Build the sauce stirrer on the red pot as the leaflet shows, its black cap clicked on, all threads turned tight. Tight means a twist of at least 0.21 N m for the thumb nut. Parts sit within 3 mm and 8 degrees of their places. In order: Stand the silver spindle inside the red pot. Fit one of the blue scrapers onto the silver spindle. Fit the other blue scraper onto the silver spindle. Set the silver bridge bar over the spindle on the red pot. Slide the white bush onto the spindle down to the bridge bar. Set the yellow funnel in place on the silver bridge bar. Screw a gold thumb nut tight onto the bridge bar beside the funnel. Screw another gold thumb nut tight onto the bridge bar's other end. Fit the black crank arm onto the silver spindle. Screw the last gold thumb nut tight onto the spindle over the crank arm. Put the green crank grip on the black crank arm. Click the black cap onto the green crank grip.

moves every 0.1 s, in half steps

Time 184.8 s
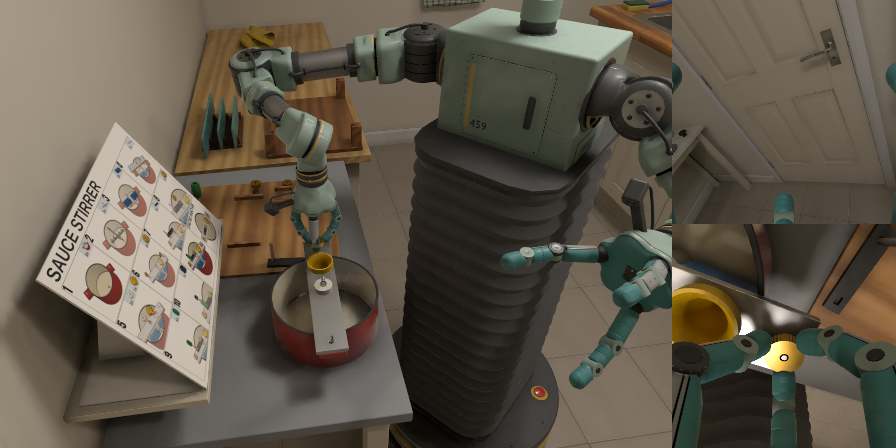C538 R486665448500600500512500599022t500481646i517508646m483510646e455599511 L559598337412507453453493588142t500582647i571459647m429459647e659644371

R502498504500636500500
R504498504500636500500
R504498504500636500500
R504498504500638500500
R504498504500638500500
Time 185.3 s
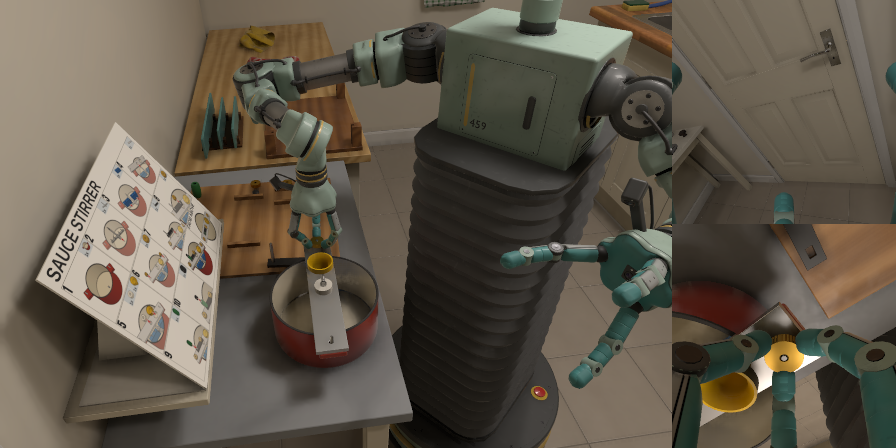C538 R486665449500600500587500550022t500482646i517509646m483510646e456606512 L558598337412507453453493588142t500582647i571459647m429459647e659644371

R504498504500638500500
R504496504500636500500
R504496502500636500500
R504498502500636498500
R502498502500636498500
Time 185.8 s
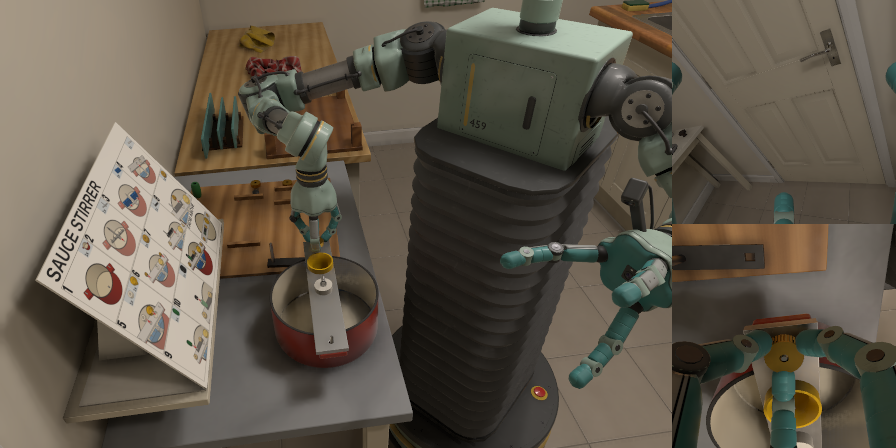C538 R486665449500600500581500442022t500482646i516509646m482510646e458614513 L558598337412507453453493588142t500582647i571459647m429459647e659644371

R502498502500630500500t500510496i488495495m511493495
R502496502500590500500t500503499i496498499m504497499
R502496502500546500500t500499500i501500500m499500500
R502498502500514500500t500498500i502501500m498501500
Rt500497499i502501499m498501499
